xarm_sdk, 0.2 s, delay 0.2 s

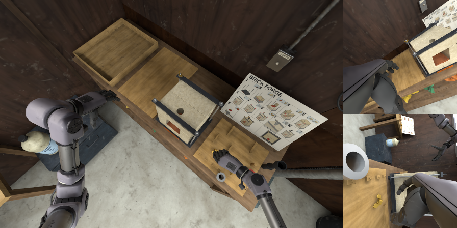R 320 -274 88, 73 -3 -68, 19 97 17, 29, tips 15 16 124, 23 77 126, 5 43 74, -11 40 66, -27 37 60. L 451 270 361, 0 0 -100, -86 50 0, 96, tips 15 25 117, 27 -118 116, 5 -119 117, -17 -119 114, -42 -113 95. Base. Head 0 68. Camera 216 0 934, 37 0 -93, 0 -100 0
right.set_servo_cartesian([319.9, -274.0, 88.2, 166.1, 45.3, 158.7])
right.set_gripper_position(260)
right.move_thumb(14.8, 15.7, 124.4)
right.move_index(23.2, 77.0, 125.8)
right.move_middle(5.0, 43.2, 74.0)
right.move_ring(-11.3, 39.9, 66.4)
right.move_little(-27.0, 37.3, 59.6)
left.set_servo_cartesian([450.5, 270.4, 361.1, -180.0, 0.3, -120.1])
left.set_gripper_position(850)
left.move_thumb(15.0, 25.4, 116.9)
left.move_index(27.4, -118.2, 116.3)
left.move_middle(5.0, -119.1, 117.0)
left.move_ring(-17.5, -119.5, 113.8)
left.move_little(-42.1, -112.8, 95.4)
base.move(0.0, 0.0, 0.0)
head.move(-0.1, 68.5)

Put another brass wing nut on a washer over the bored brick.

right.set_servo_cartesian([310.5, -267.6, 49.3, 168.3, 49.0, 167.6])
right.move_thumb(14.9, 15.5, 124.4)
right.move_middle(5.0, 43.5, 73.8)
right.move_ring(-11.8, 39.8, 66.5)
right.move_little(-26.8, 37.3, 59.6)
left.set_servo_cartesian([450.4, 270.3, 360.8, -180.0, 0.2, -120.1])
left.move_thumb(14.9, 25.0, 117.3)
left.move_index(27.6, -119.0, 115.5)
left.move_middle(5.0, -119.8, 117.7)
left.move_ring(-17.4, -119.5, 113.8)
left.move_little(-42.1, -114.4, 94.0)
base.move(0.2, 0.2, 0.0)
